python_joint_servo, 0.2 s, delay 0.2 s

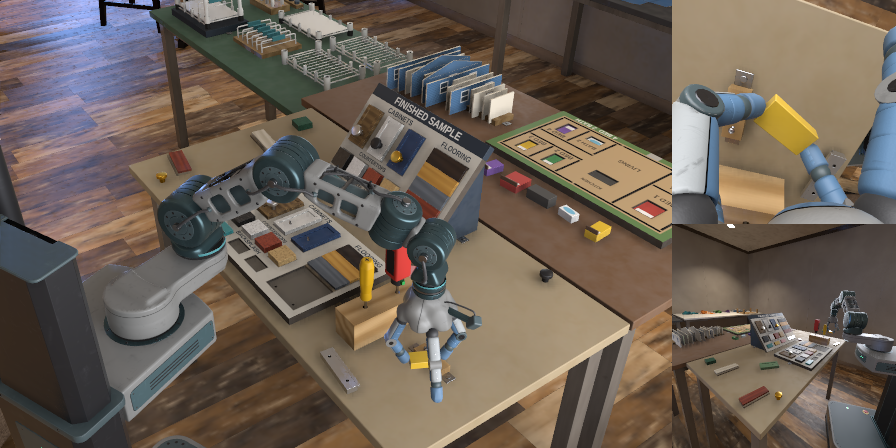R joints 5 79 47 66 0 66 149, 285 -506 97, 0 -1 -100, -62 79 -1, 54, tips 0 -36 158, 111 0 148, 0 37 158, -115 0 146. Torso joints 577. Base. Camera -672 -924 1137, 69 44 -58, 53 -85 -1
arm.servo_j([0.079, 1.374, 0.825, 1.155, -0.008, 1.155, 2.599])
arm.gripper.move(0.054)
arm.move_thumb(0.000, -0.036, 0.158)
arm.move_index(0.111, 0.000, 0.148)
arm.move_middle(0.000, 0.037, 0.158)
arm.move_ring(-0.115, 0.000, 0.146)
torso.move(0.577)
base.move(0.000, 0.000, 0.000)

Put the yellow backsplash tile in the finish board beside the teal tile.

arm.servo_j([0.045, 1.380, 0.620, 1.184, -0.005, 1.332, 2.491])
arm.gripper.move(0.040)
arm.move_thumb(0.000, -0.033, 0.156)
arm.move_index(0.110, 0.000, 0.149)
arm.move_middle(0.000, 0.032, 0.156)
arm.move_ring(-0.111, 0.000, 0.148)
